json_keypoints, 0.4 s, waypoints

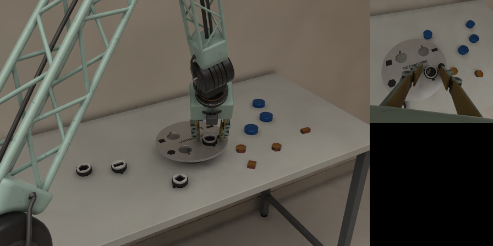R 812 -220 89, 49 8 -87, 15 -99 0, 63. Base. Camera -280 -337 787, 85 15 -51, 15 -99 -4
{"arm": {"points": [752.6, -228.8, 192.8, 805.8, -178.6, 89.0, 818.0, -260.5, 88.7]}, "base": [0.0, 0.0, 0.000]}

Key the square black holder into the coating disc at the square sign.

{"arm": {"points": [729.6, -211.3, 212.7, 783.2, -161.9, 108.8, 794.9, -243.9, 108.9]}, "base": [-0.1, 0.3, 0.000]}
